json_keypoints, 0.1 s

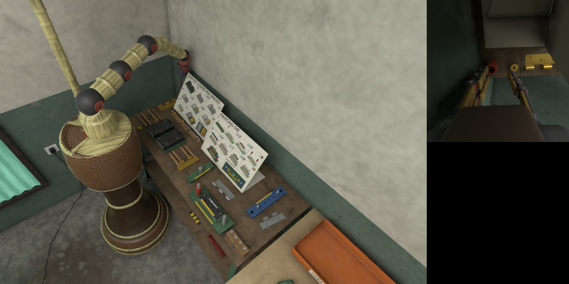R 669 476 913, -1 1 -100, -98 -22 0, 48. Base. Camera 161 -1090 2173, 29 58 -76, 91 -41 3
{"arm": {"points": [670.2, 474.9, 1032.7, 702.8, 483.2, 912.5, 636.2, 468.5, 912.8]}, "base": [0.0, 0.0, 0.000]}

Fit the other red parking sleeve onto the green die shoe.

{"arm": {"points": [670.9, 474.7, 1031.3, 702.4, 482.7, 911.5, 640.6, 469.1, 911.1]}, "base": [0.0, 0.1, 0.000]}
